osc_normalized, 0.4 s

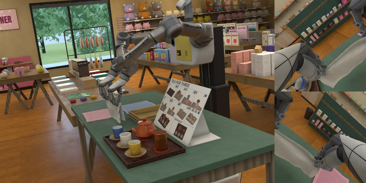R 736 45 167, 1 -1 -100, 100 8 1, 1, tips 16 38 136, 25 54 136, 9 56 136, -11 52 132. L 734 229 167, 0 0 -100, -100 6 0, 0, tips 17 -39 134, 26 -53 135, 3 -53 135, -11 -51 131. Base. Camera 1190 1856 593, -34 -92 -21, -92 37 -11

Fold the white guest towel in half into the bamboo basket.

[-0.064, -0.173, 0.010, 0.004, 0.007, 0.289, 1.00, 0.000, 0.000, 0.000, 0.000, 0.000, 0.000, 0.000, 0.000, 0.000, 0.000, 0.000, 0.000, -0.271, -0.200, 0.009, 0.008, -0.004, 0.288, 1.00, 0.000, 0.000, 0.000, 0.000, 0.000, 0.000, 0.000, 0.000, 0.000, 0.000, 0.000, 0.000, 0.000, 0.000, 0.000]
